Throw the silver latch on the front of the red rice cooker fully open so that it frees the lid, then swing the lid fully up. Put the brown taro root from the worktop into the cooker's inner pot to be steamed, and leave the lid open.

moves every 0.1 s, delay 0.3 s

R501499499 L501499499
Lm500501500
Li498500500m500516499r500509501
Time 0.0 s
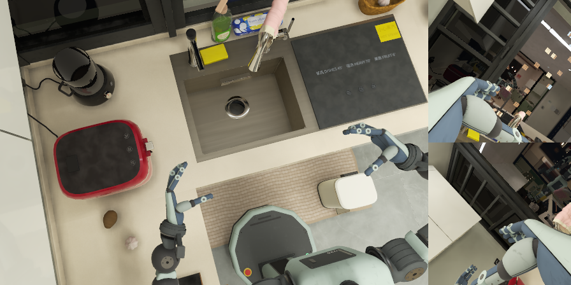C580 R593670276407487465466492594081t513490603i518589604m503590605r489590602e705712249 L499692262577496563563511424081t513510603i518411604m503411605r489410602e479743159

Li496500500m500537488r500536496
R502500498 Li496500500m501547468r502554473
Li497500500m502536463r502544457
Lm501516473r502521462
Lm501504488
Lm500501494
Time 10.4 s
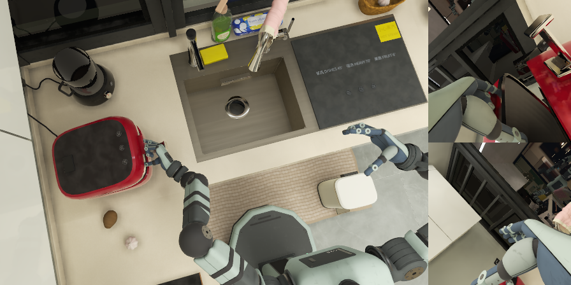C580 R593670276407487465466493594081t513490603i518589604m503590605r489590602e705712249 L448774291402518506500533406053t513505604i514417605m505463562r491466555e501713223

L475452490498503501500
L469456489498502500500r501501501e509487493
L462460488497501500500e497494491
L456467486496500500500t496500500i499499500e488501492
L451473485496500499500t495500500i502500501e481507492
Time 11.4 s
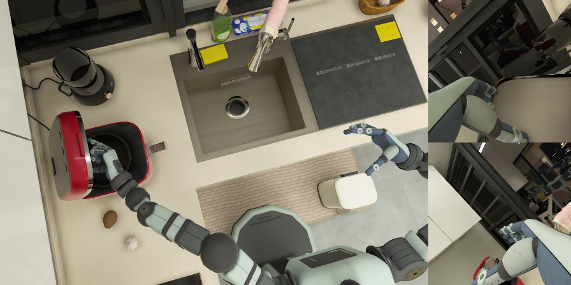C580 R593670277407487465466493594081t513490603i518589604m503590605r489590602e705712249 L415730282403516520484525404054t515505605i511415605m505463562r492467556e512695217

L477496490
L484497493t500502500
L489497495t501502500
L495498497
L495500496t500501500
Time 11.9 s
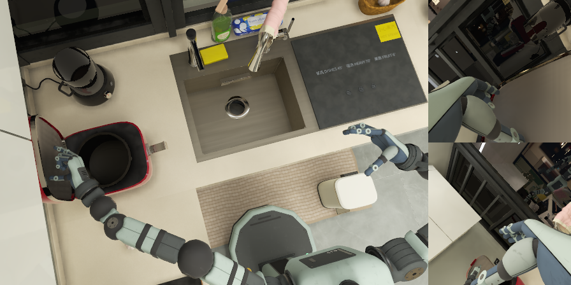C580 R593670276407487465466493594081t513490603i518589604m503590605r489590602e705712249 L396725277403517520484521403052t510504604i513416605m505463562r491467556e498705213

hold
L496502496
hold
hold
L509506498t498502499i500498500
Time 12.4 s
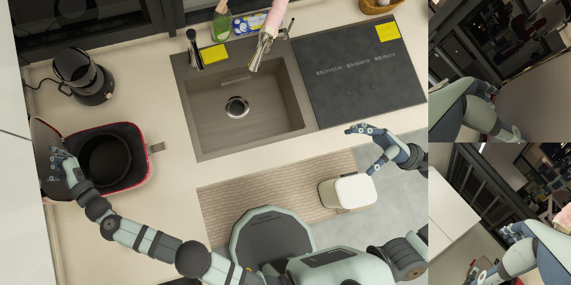C580 R594670277407487465466493594081t513490603i518589604m503590605r489590602e705712249 L394723277403517519484521403054t513506605i513416605m505463562r491467556e496707212

L524512500t498506498i500495499
L539516500501498497500t500505499
L546520496502493495500t501503499
L539521490503489493500
L525522485503487491500
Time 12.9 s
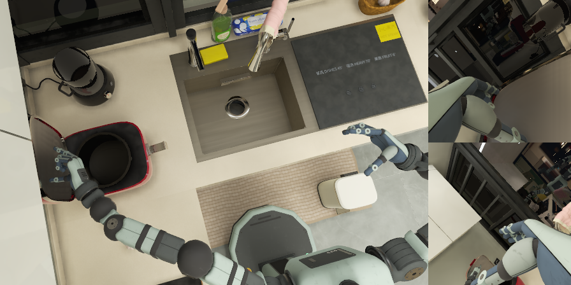C580 R592670276407487465466493594081t513490603i518589604m503590605r489590602e705712249 L398727276403517519485521403057t512508604i513413605m505463562r491467556e500703213

L514523482504486489500
L510523481505485489500
L510522481505484489500
L511521481504485489500
L511521481504485490500
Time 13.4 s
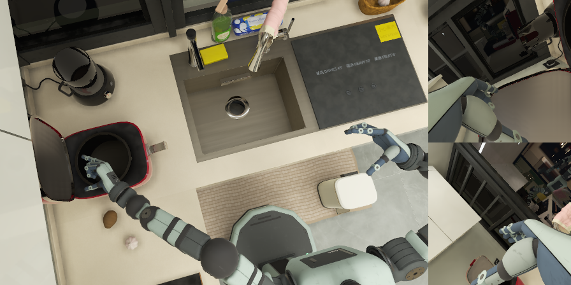C580 R594670277407487465466493594081t513490603i518589604m503590605r489590602e705712249 L414739270405531501508528404061t512511603i513411604m505463562r491467556e513691215

L511522481504485490500
L510524480504485489500
L508525480505485489500
L506529480505484490500e491509504
L504531481504484490500
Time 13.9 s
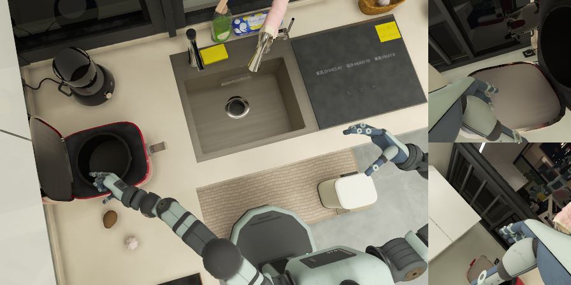C580 R593670276407487465466493594081t513490603i518589604m503590605r489590602e705712249 L420752259416550478541531414061t512511603i513411604m505463562r491467556e515690215

L502536481504485489500
L500541481504486490500
L495546483504487491500
L490549486504489492500
L487549490503492494500
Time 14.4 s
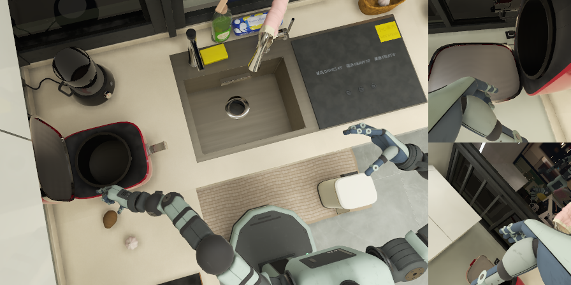C580 R593670276407487465466493594081t513490603i518589604m503590605r489590602e705712249 L423770248438568462569526433061t512511603i513411604m505463562r491467556e510696217

L485547492502494496500
L487540493502495497500
L490531494501496498500
L493521496501498499500
L496513497501499499500
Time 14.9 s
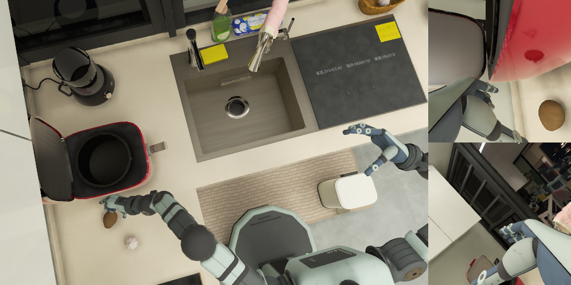C580 R593670276407487465466493594081t513490603i518589604m503590605r489590602e705712249 L418797241455578456584519449061t512511603i513411604m505463562r491467556e500714222

L499506498
hold
L501499500500500500500
hold
hold
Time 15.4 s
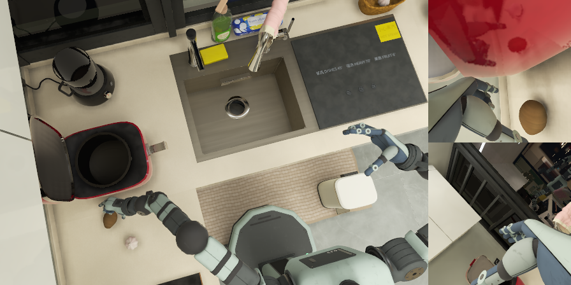C580 R593670276407487465466493594081t513490603i518589604m503590605r489590602e705712249 L414809239460580455587517453061t512511603i513411604m505463562r491467556e496724223

L501498499
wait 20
Li502499500m500500507
Li504499500m499493524
Li506500500m499471538
Li505500500m500452534
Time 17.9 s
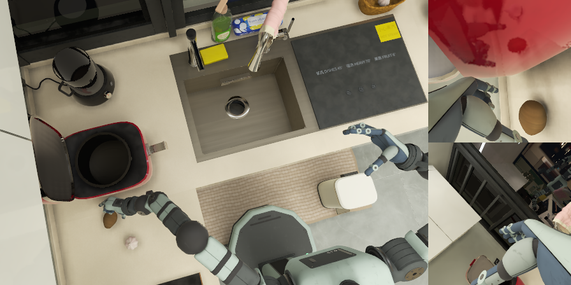C580 R593670276407487465466493594081t513490603i518589604m503590605r489590602e705712249 L414809240460580455587517453061t512511603i513411604m505463562r491467556e496724223

Lm501460519
Lm501474503
Lm501487500
hold
hold
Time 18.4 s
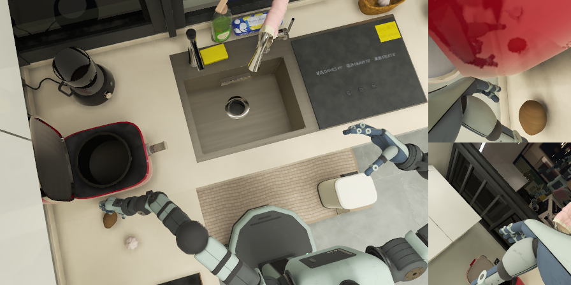C580 R593670276407487465466493594081t513490603i518589604m503590605r489590602e705712249 L414809240460580455587517453080t512511603i519414605m504423606r491467556e496724223

L497511494t500492502i501501500m500504500
L493523489500501500500t500489502i501503500
L492528487i501502500
L492526488i500499499m500505500
L494520491t500497500
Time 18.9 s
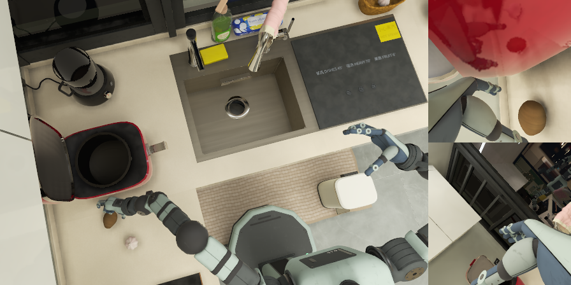C580 R593670276407487465466493594081t513490603i518589604m503590605r489590602e705712249 L413811239460580455586517453081t513510603i519415606m505411606r491467556e496726223

L497513493t500497500m500505500
L499506496t500497500i500492498m500505500
Lt500497500m500505500
Lt500497500m500505500
Lt500497500m500505500
